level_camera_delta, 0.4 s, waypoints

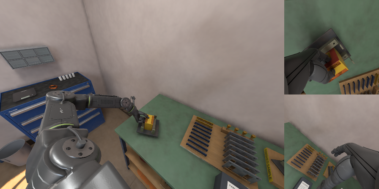R 295 38 115, 0 100 0, 66 0 75, 81, tips 13 -11 103, 20 89 104, 5 90 105, -8 34 56, -18 32 51. L 43 511 435, 98 18 -12, 17 -98 -2, 10, tips 12 -41 99, 19 -63 108, 2 -64 109, -9 -36 47, -18 -35 43. Base. Head 41 35. Camera 1477, 0 59 81, 100 0 0

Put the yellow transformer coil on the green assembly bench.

R499499498500500500500t500500500i500500500m500500500r500500500l500500500 L499513499500498500490t504488493i498530491m502530487r500500500l501501501 B500500500 E499500
